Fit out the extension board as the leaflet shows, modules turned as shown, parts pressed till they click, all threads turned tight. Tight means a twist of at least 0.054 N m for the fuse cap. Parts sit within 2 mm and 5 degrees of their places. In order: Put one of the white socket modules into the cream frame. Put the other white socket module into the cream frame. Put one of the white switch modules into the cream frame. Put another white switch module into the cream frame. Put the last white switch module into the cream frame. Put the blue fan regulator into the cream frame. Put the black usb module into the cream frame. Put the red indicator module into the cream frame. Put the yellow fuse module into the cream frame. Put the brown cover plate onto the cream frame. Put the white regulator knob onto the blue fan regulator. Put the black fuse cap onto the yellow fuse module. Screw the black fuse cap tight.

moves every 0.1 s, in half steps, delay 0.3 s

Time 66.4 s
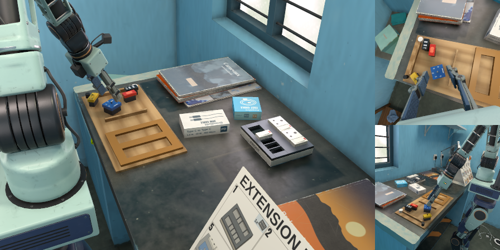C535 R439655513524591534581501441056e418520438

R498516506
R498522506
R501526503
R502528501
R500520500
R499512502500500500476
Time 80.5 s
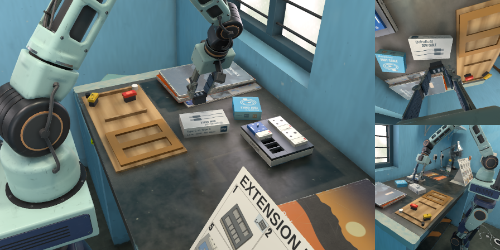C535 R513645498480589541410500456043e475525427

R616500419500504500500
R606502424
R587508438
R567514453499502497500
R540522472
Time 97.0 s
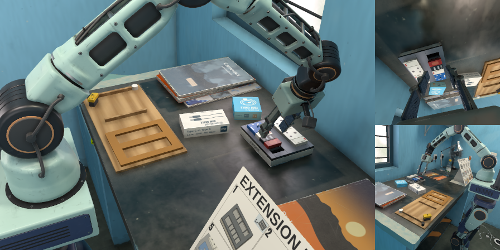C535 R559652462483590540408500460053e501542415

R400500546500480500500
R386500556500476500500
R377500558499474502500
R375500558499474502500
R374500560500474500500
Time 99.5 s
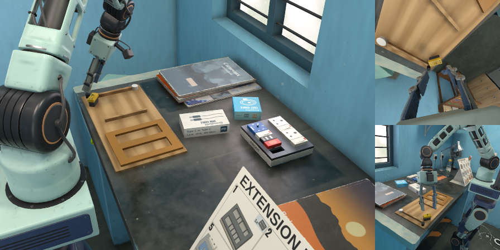C535 R423653527458590507482500402056e451534453

hold
hold
R500502500
R499506502500498500500
R499514502
R499522502
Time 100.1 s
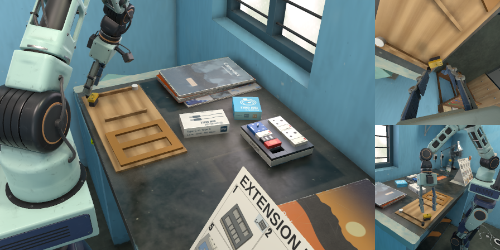C535 R423655527458590508482500402056e451535454

R500524500
R500524500
R500520500
R500514500500500500476
hold
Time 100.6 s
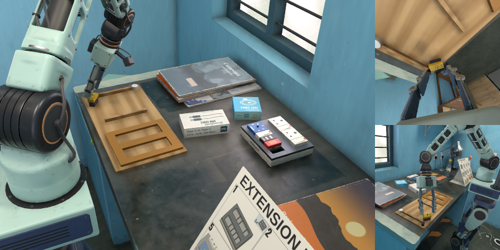C535 R423659527457590507483500402056e452538456

hold
R500500500
hold
hold
hold
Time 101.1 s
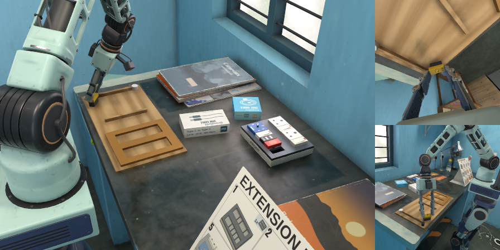C535 R423662527457590507483500402043e452540457

hold
R500490500
R500478500
R500460500
R502446501
R507440497
R514444493500502500500
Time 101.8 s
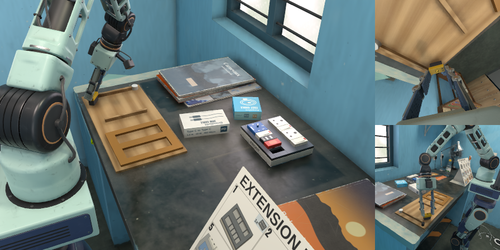C535 R423660527457590507483500402043e452538457

R535462483500508500500
R558478471500512500500
R584492457499516502500
R605498447499520502500
R621500441499524502500
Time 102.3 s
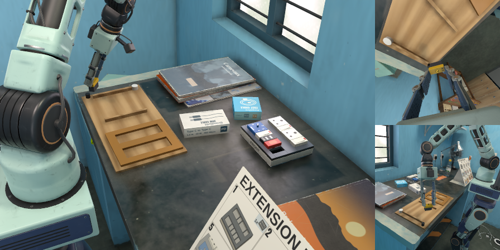C535 R428646524458590510479501402043e452529447

R629500437498526499500
R630500435498526499500
R628500434498524499500
R631500433498526499500
R630500435500526500500
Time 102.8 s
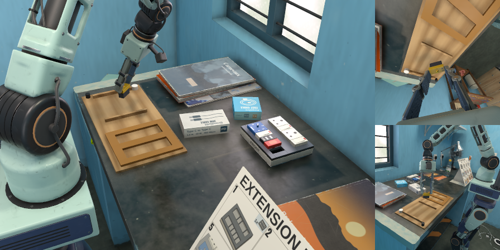C535 R459645509461590518459500409043e463523435

R631500436500526500500
R630502435498526499500
R630502435498526499500
R630500435500526500500
R627500435500526500500
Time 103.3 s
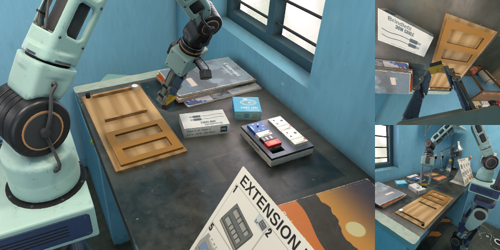C535 R490645493465590527440500420043e472523426

R630500435498526499500
R627502435498526499500
R626502437501526498500
R623500438501526498500
R611502444499524497500
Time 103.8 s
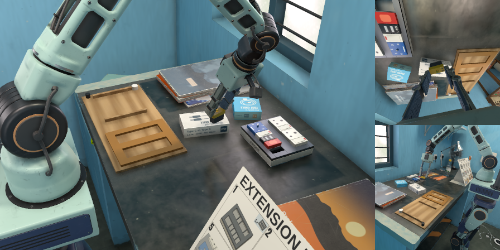C535 R529645473473590534421499439043e487529418

R590506454499520497500
R568514466501514498500
R542524480500508500500
R523530491498504499500
R508526498
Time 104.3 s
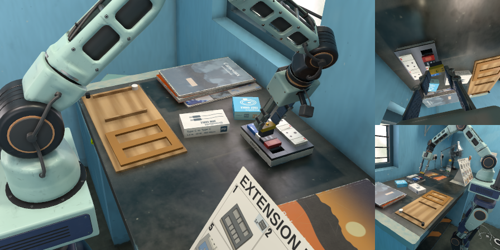C535 R556646459481590539410500456043e497537414

R501518498501502498500
hold
R500504500
hold
hold
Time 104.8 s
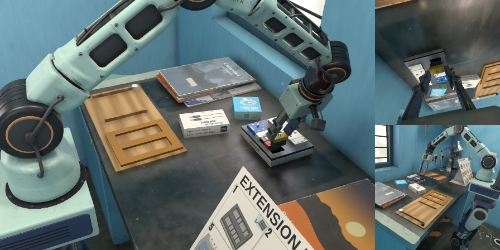C535 R562652456483590539408500460043e502542413

hold
R500502500
R500504500
R500508500
R500510500
R500512500
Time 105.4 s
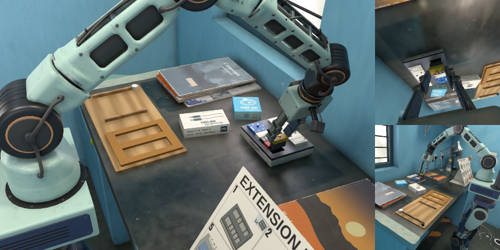C535 R562653456483590540408500460043e502543413

R500510500
R500510500
R500512500
R500512500
R500512500
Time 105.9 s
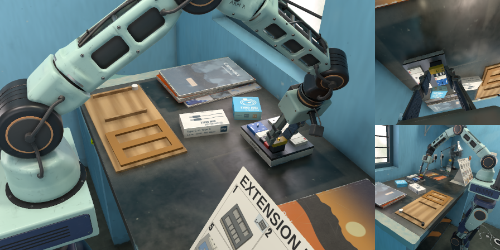C535 R562656456483590540408500460043e503544413

R500512500
R500514500
R500516500
R500514500
R500514500
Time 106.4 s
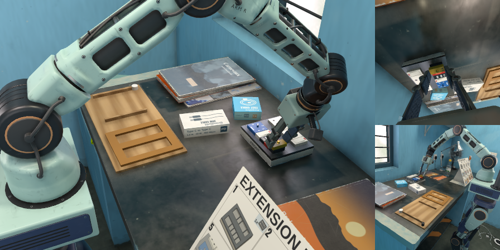C535 R562658456483590540408500460043e504545413

R500520500
R500522500
R500526500
R500522500
R500526500
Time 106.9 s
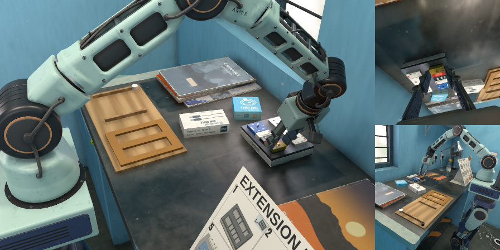C535 R562660456483590540408500460043e505546413

R503504502500500500500
R502504501
hold
hold
hold
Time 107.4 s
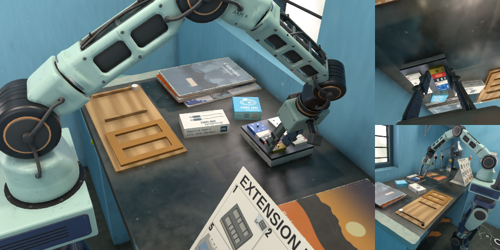C535 R562661456483590540408500460043e505547413

hold
R500500500
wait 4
R502500501500500500510
hold
hold
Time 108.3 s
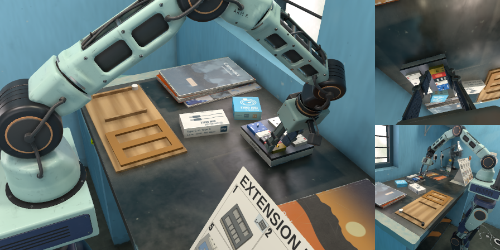C535 R562661456483590540408500460043e505547413

hold
R498496499
R498488499
R498474499498500499500
R498460499
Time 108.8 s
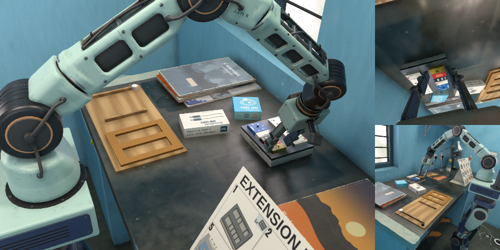C535 R563661456483590540408500460053e505547413

R491456503499496497500
R476464503503490492500
R450476510503480481497
R418488515504468469500
R384494523503454459497
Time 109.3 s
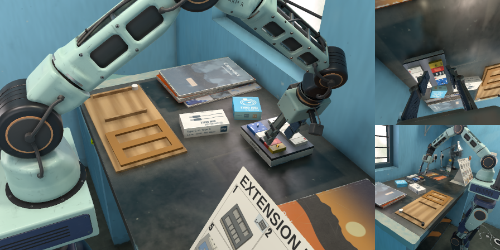C535 R562653456484590540409501459053e502542413

R362498526498444453500
R349498529490438450500
R343500530484434451500
R357500527482438459496
R386500523483450472500
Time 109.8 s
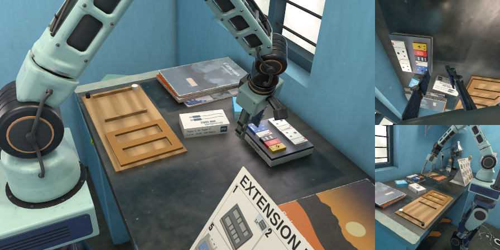C535 R537650461499592539432528432049e483522409

R405500521484458477500e433482521
R410502520483460479500e434486523
R407500520481458482500e429490527
R406500522479458484500e432494527
R407502520478460486497e440496522
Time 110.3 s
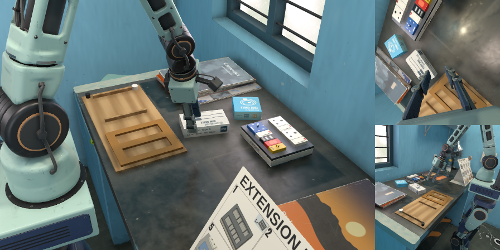C535 R502650468515594529488531406045e459511412

R407510520480460487500
R415520520481462489500
R438530514484472494500
R466536508492484497500
R484532502497492501500
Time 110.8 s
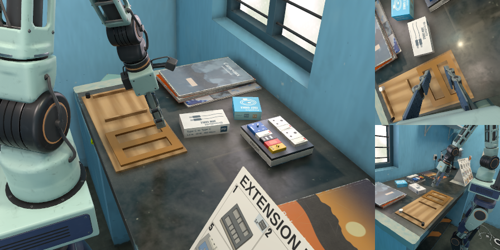C535 R478651474522596519528512405042e441510419

R493522500
R498510499500500500500
R500504500
hold
hold
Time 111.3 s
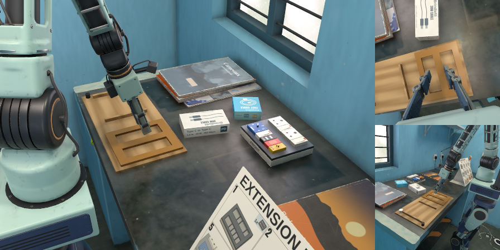C535 R468658476522596514543504410042e436513428

R502504497497500501500
R503508495494500501500
R503520495
R502528497497500501500
R501532498
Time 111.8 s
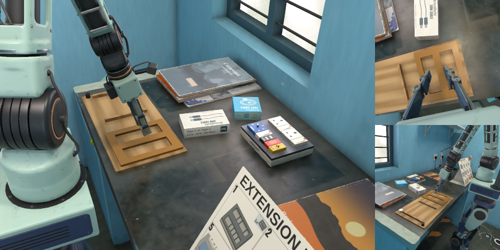C535 R469659475522597513542502409042e436514430

R502532501
R500524500
R500514500500500500471
R500506500
hold
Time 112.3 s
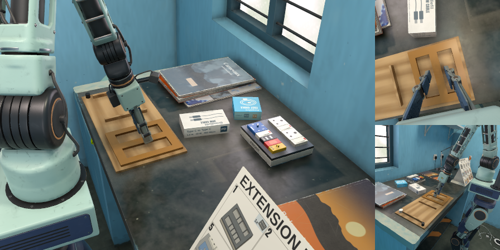C535 R469666475522597511542501409042e436518437

R500500500
hold
hold
hold
hold
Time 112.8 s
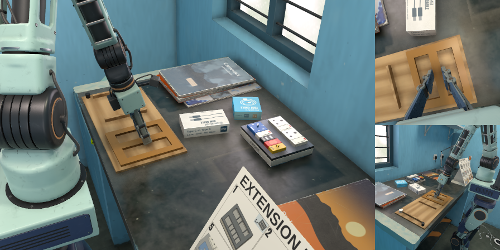C535 R469668475522597511542501409025e436519439

R500492500
R500480500
R500462500
R500446500
R500438500
R506438499500498500500
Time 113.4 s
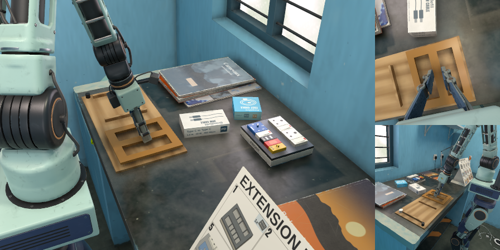C535 R469665475522597511542501409025e436518437

R524450499500490500500
R543468500500480500500
R572484500499468502500
R592496499498458499500
R602500498500452500500
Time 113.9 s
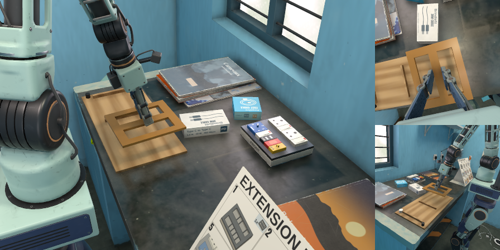C535 R472650475521597512547501412025e439510421

R603500497501452498500
R606498496501454498500
R612500498501450498500
R621500499500444500500
R631500498500440500500
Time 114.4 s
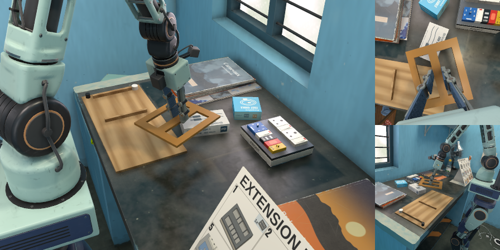C535 R497649474514597519578501437025e457512416

R644500497501434498500
R650502499501432498500
R650502499503432499500
R640502499502436497500
R615506500502448497500
